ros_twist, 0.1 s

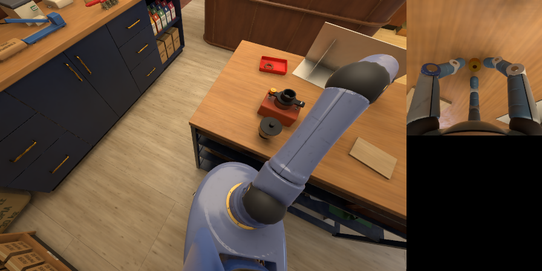R 479 -362 26, 0 0 -100, 92 -39 0, 39, tips 0 -27 146, 24 14 147, -24 14 147. Base. Head 8 62. Camera 4 160 627, 47 6 -88, 14 -99 0

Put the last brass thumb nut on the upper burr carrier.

twist: {linear: {x: 0.000, y: -0.006, z: -0.020}, angular: {x: 0.00, y: 0.00, z: 0.00}}
gripper: {position: 0.039}
thumb: {thumb_x: 0.000, thumb_y: 0.000, thumb_z: 0.000}
index: {index_x: 0.000, index_y: 0.000, index_z: 0.000}
middle: {middle_x: 0.000, middle_y: 0.000, middle_z: 0.000}
cmd_vel: {linear: {x: 0.000, y: 0.000}, angular: {z: 0.00}}
head: {pan: 0.00, tilt: 0.00}
